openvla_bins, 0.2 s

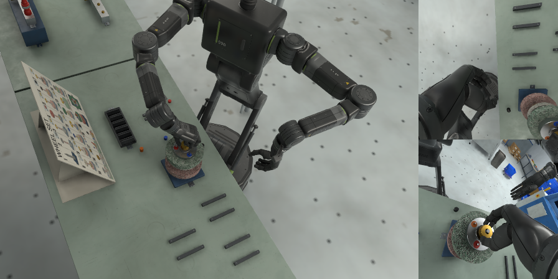R -90 14 1498, -12 59 80, 98 -5 18, 28, tips 15 24 124, 23 65 125, 6 68 126, -10 43 56, -22 42 51. L 173 77 1486, -75 5 66, -48 -73 -48, 40, tips 15 -19 124, 21 -74 125, 4 -75 125, -12 -75 122, -28 -77 109. Base. Camera 2294, 11 -56 -82

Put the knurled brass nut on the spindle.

128 129 127 132 145 150 34 128 128 128 128 128 128 128 128 128 128 128 128 128 128 128 128 128 128 128 128 128 106 128 128 128 128 128 128 128 128 128 128 128 128 128 128 128 128 128 128
